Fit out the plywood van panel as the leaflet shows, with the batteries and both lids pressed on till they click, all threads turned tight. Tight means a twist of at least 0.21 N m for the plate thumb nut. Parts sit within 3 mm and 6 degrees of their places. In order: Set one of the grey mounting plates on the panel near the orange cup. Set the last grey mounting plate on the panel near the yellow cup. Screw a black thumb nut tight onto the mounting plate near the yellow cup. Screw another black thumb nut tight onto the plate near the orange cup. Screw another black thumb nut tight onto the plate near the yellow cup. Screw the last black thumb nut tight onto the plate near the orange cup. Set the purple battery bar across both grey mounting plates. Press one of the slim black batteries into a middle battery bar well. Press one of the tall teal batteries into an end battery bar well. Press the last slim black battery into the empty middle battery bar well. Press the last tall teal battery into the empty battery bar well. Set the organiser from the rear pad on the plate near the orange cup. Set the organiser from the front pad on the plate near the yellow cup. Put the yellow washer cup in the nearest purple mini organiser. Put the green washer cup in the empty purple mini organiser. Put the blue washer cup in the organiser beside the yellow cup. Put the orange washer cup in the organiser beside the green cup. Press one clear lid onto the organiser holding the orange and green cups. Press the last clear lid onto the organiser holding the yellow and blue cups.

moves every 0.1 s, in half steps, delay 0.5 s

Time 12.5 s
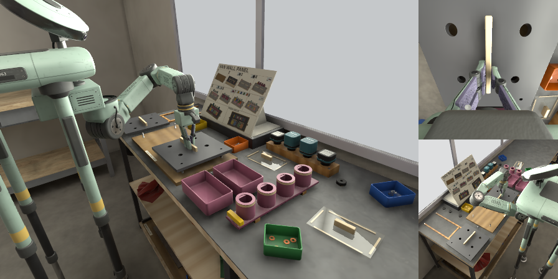C524 R472610482500600500584500555010e425552559

R499496498
R501496497
hold
R502498499
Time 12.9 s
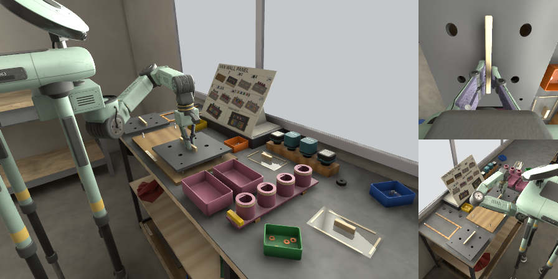C524 R472610482500600500583500555010e425552559

hold
R503498501
hold
hold
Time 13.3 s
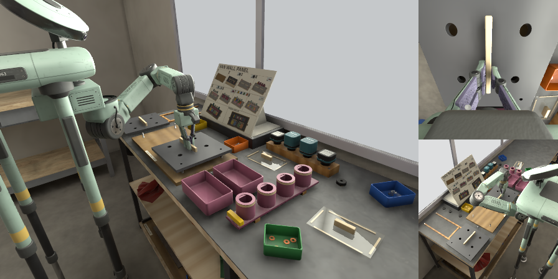C524 R472610481500600500583500555010e426552559

hold
R501498502
R500498500
hold
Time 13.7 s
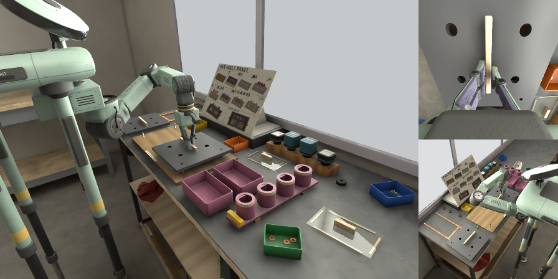C524 R472610481500600500583500555010e426552559

R497496499
hold
R500498500
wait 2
R500502500
